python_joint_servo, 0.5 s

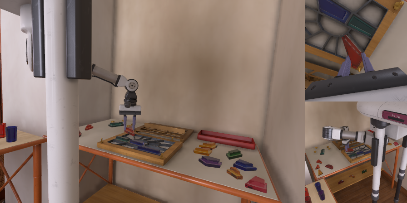R joints -51 99 107 111 87 71 93, 701 -17 65, 0 0 -100, -47 88 0, 33. Torso joints 638. Base. Camera -113 -375 297, 96 28 -10, 29 -96 6
arm.servo_j([-0.883, 1.732, 1.874, 1.935, 1.521, 1.231, 1.628])
arm.gripper.move(0.033)
torso.move(0.638)
base.move(0.000, 0.000, 0.000)

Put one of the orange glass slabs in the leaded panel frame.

arm.servo_j([-0.885, 1.690, 1.916, 1.926, 1.573, 1.183, 1.626])
arm.gripper.move(0.000)
